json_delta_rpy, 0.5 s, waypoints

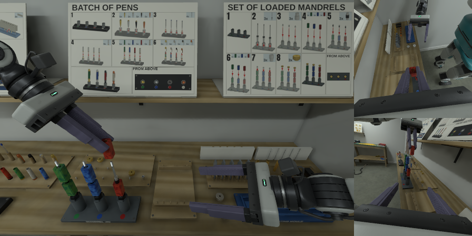R 422 -35 1000, 23 91 -34, 97 -24 0, 100. L 454 211 1107, 4 -62 -78, -100 -5 -1, 21. Base. Head 4 31. Camera 159 6 1367, 85 6 -52, 7 -100 0

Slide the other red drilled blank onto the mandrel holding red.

{"right": {"position": {"x": 0.2, "y": 0.2, "z": -0.1}}, "left": {"position": {"x": -9.3, "y": -5.7, "z": -1.1}, "rotation": {"roll": 0.5, "pitch": 0.1, "yaw": 0.6}, "grip": 0.09}}
